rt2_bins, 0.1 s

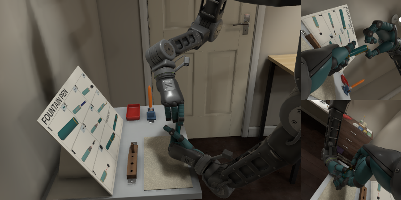R 228 -7 155, -9 8 -99, -8 99 8, 11, tips 17 29 106, 18 65 108, 7 44 74, -10 40 66. L 230 -63 100, 10 -95 31, -98 -14 -11, 0, tips 65 -96 79, 23 -46 56, 5 -44 52, -12 -42 47. Base. Camera 309 643 559, 0 -90 -44, -100 3 -6

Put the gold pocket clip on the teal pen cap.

0 130 127 134 128 128 124 226 128 128 128 128 128 128 128 128 128 128 128 128 128 128 128 128 128 128 255 128 128 128 128 128 128 128 128 128 128 128 128 128 128 128
